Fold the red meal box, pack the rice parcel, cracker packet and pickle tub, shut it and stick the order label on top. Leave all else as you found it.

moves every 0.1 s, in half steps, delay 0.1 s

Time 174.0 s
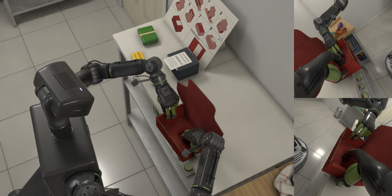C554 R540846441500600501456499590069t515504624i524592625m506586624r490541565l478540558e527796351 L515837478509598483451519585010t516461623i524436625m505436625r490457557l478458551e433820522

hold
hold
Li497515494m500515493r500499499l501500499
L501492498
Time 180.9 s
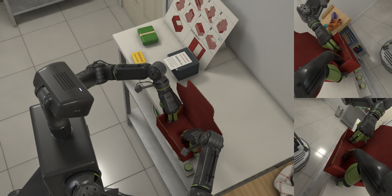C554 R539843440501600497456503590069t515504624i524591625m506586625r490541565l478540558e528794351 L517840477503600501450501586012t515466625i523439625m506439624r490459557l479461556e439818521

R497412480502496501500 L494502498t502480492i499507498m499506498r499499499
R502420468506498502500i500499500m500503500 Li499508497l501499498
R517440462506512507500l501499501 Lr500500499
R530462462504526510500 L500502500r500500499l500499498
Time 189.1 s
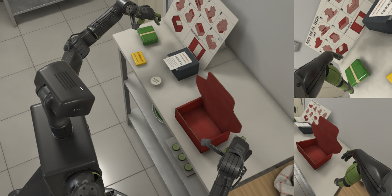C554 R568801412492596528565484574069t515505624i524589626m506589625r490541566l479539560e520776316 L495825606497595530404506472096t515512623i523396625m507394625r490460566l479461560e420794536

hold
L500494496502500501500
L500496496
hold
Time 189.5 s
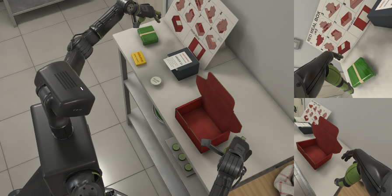C554 R568801411492595529565484574069t515505624i524589626m506589625r490541566l479539560e520776315 L495825609497595531405507471096t515512623i523396625m507394625r490460566l479461560e422794536

L500502496
L500528496500502500500
L498556495500506500500
L498562495
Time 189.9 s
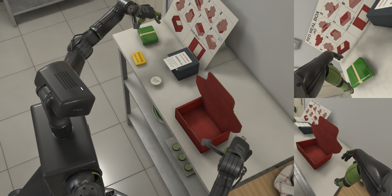C554 R568801411492595528565484574069t515505624i524589626m506589625r490541566l479539560e520776316 L496828609497595531405506471096t515512623i523396625m506394625r490460566l479461560e422795535

L499552497
L499546497
L499540497
L499522497
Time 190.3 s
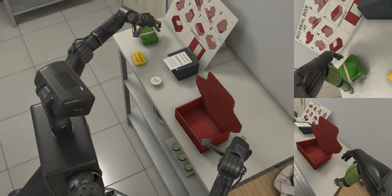C554 R568801412492595528565484574069t515505624i524589626m506589625r490541566l479539560e520776316 L495841608498595531404506473096t515512623i523396625m506394625r490460566l479461560e422800534

hold
L497496497
hold
Lt500496501i500505500m500505500
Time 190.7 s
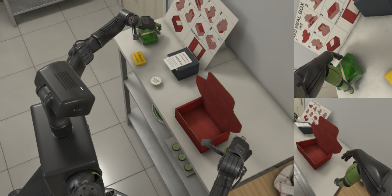C554 R568801411492595528565484574069t515505624i524589626m506589625r490541566l479539560e520776316 L496844608498595531404506473096t515512623i523396625m507394625r490460566l479461560e422801533

hold
Li500502500m500505500
Li500496499m500505500
Lm500505500
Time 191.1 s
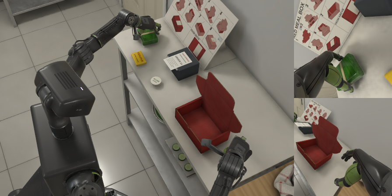C554 R568801411492595528565484574069t515505624i524589626m506589625r490541566l479539560e520776316 L496844608498595531404507473095t515510624i523401626m506399625r490460566l479461560e422801533

Lm500505500
Lm500505500
Lm500505500
Lm500505500
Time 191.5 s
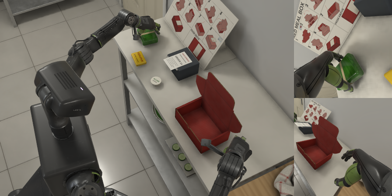C554 R568801411492595528565484574069t515505624i524589626m506589625r490541566l479539560e520776316 L495844608497595531404506473093t515509624i523397625m506405625r490460566l479461560e422801533

Lm500505500
Lt500497501m500501500
Lt500490502i500503501m500503500r500500499l500500499
Lt500483503i500506502m500506500r500500497l501500497
Lt500480502i500508502m500509499
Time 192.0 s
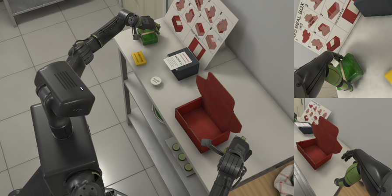C554 R568801411492595528565484574069t515505624i524589626m506589625r490541566l479539560e520776316 L495844608497595531404506473088t515506625i523398626m506408625r490460565l479461559e422801533

Lt500484502m500511499r500500497l501499497
Li500505501m500512499r500500497l501500497
L499492497m500512499
L499470497t500486501m500512499r500500497l500500498
L500442496r500500497l500500498
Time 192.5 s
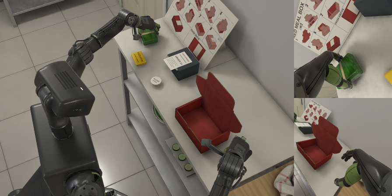C554 R568801411492595528565484574069t515505624i524589626m506589625r490541566l479539560e520777316 L495844608497595531404506473080t515501626i523404627m506409625r491460561l480461555e422801533

L497414486
L494402467i500503501r500499498l500499498
L491414442501504498500
L491438419500508500500e435470506
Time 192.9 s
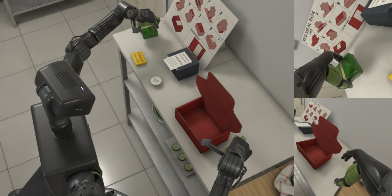C554 R568801412492595528565484574069t515505624i524589626m506589625r490541566l479539560e520776315 L495828605497595532404506473079t516500626i523404627m507410625r491460558l479461553e418796535

L496462402500516500500r499499499l500499499
L500476392498522499500
L504484387497528501500
L508486387497530501500t499486501r500499499l500499499
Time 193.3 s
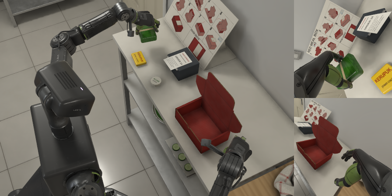C554 R568801411492595528565484574069t515505624i524589626m506589625r490541566l479539560e520777316 L494819586501595532402507483079t516501625i524404627m507411625r490459557l479459551e403789536

L514490389498532499500
L518492391498534499500
L525494394498534499500
L532494399498532499500
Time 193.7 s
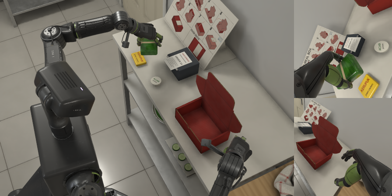C554 R568801411492595528565484574069t515505624i524589626m506589625r490541566l479539560e520777316 L497817566507595532400506504079t516501625i524404627m507411625r490458556l478458551e396779536

L541496402498530499500
L547498404498530499500
L551498404500530500500
L549498403500530500500
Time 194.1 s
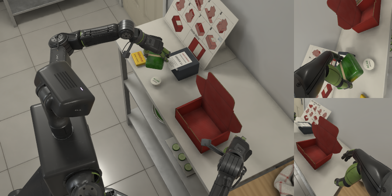C554 R568801412492596528565484574069t515505624i524589626m506589625r490541566l479539560e520777316 L506817541515595528405506530079t515501625i524404627m507411625r490458556l478458550e404792536

L548500405498530499500
L550500406498530499500
L550500406500530500500
L550500406501530498500
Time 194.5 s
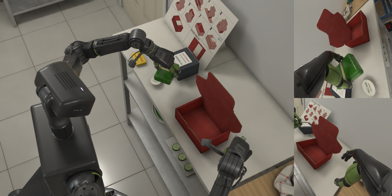C554 R568801411492596528565484574069t515505624i524589626m506589625r490541566l479539560e520777316 L518818521521595523414506551079t515501625i524404627m507411625r490458556l478458550e420802533

L550500408499530497500
L550498408498530499500
L550498408500530500500
L550498408500530500500
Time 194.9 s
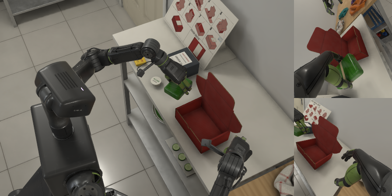C554 R569801411492595528565484574069t515505624i524589626m506589625r490541566l479539560e520777316 L530819500526595518428507569079t515501625i524404627m507411625r490458556l478458550e437807528

L550498406498530499500
L550498406498530499500
L551498408501526498500
L550502412501520498500
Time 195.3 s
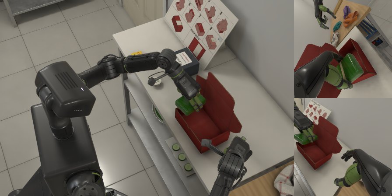C554 R569801411492595528565484574069t515505624i524589626m506589625r490541566l479539560e520777316 L542819479529595511446507584079t515501625i524404627m507411625r490458556l478458550e455809519

L548514427
L544530444498504499500
L530548469
L516562487
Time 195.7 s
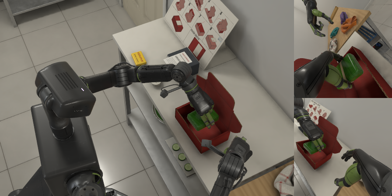C554 R569802411492595529565484574069t515505624i524589626m506589625r490541566l479539560e520777315 L552822464530595509454506589079t515501625i524404627m507411625r490458556l478458550e467809508

L505568498t498487500m500510499r500499500
L499566502
L497552503
L497536501t499485501m500510499
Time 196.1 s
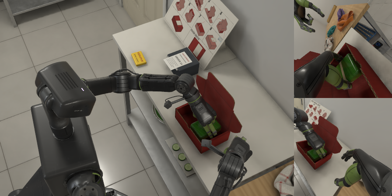C554 R569801411492595529565484574069t515505624i524589626m506589625r490541566l479539560e520777315 L556838461530595508455507589079t515501625i524404627m507411625r490457556l478458550e465815505

L497516501
L496504500
L496502500502500501500
L497502501
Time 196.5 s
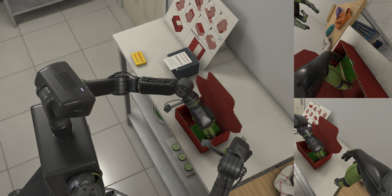C554 R568801411492595529565483574069t515505624i524589626m506589625r490541566l479539560e520777315 L556843461531595508455508589079t514501625i523404627m507411625r490457556l478458550e464818505

L497504501t500489501i500502500m500508500
Lt500496500i500501500m500503500
L497502501t500501500i500499500m500499500
Lt500502500i500498500m500496500
Lt500502501
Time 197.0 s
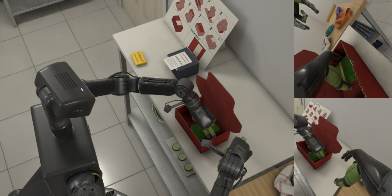C554 R569801411492595529565484574069t515505624i524589626m506589625r490541566l479539560e520777316 L556843461531595508455507589081t514503624i523404627m506411625r490457556l478458550e464818504

hold
hold
Lt501496501
L498500499
